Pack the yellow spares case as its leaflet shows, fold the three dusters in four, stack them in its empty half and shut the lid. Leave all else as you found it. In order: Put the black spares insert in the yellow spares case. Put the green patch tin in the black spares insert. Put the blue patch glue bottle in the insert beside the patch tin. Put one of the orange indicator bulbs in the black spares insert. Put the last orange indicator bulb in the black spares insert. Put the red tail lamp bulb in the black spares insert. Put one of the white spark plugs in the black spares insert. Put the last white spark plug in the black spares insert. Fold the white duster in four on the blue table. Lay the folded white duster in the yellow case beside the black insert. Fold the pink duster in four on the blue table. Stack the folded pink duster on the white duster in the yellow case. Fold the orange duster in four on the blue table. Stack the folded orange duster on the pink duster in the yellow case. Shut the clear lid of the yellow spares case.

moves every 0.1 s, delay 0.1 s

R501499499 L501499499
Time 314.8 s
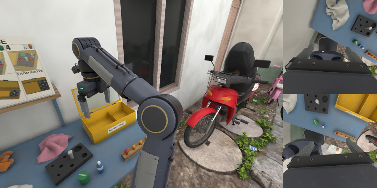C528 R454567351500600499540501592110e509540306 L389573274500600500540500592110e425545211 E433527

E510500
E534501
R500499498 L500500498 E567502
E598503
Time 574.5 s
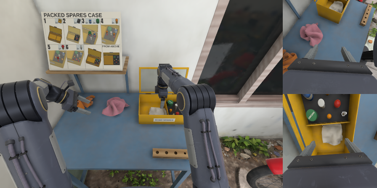C542 R530639390500600500500500400101e539560314 L426621361560577522534500406079e432541291 E500541

R495501496500488500500
R494501496500485500484
R494502496500484500500
R494503495500484500493
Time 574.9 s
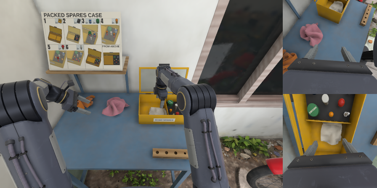C542 R527640389501600500520500402084e539560314 L426621361560577522534500406079e432541291 E500541

R494502495500484500500
R494502495500483500493
R493502495500483501500
R493502496500483501494
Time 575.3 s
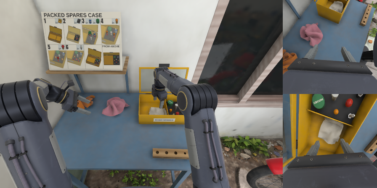C542 R524641387500600500545500410070e539559313 L426621361560577522534500406079e432541291 E500541

R494502496500484500500
R494503495500484500493
R493502495500483500500
R494502495500483500493
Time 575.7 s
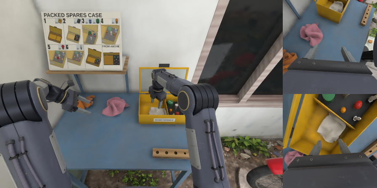C542 R521642386500600500566500425057e540559313 L426621361560577522534500406079e432541291 E500541

R494502495500483500500
R494503495500484500496
R495506495500485500500
R496508495500485500495
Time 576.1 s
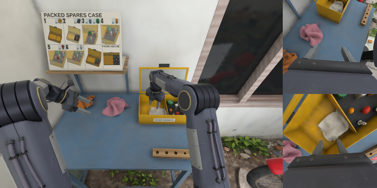C542 R518644384500600500583500444046e540559313 L426621361560577522534500406079e432541291 E500541

R496509494500486500500
R497510494500486500496
R496510494500486500500
R496510494500486500495
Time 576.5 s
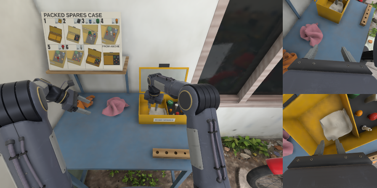C542 R516648382500600500593500463037e540559313 L426621361560577522534500406079e432541291 E500541

R496510495500485500500
R497510494500485500496
R497509494500486500500
R497508495500487500500
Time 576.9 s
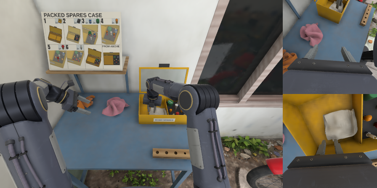C542 R515653380500600500599500485028e541560314 L426621361560577522534500406079e432541291 E500541

R497507496500489501500
R498505497500493501500
R500502498500497500500
R500500498500499500497
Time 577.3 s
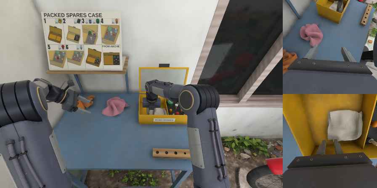C542 R513656378500600500600500499028e541561315 L426621361560577522534500406079e432541291 E500541

R500499499500500500497
R501499499500500500497
R501499499
hold
hold
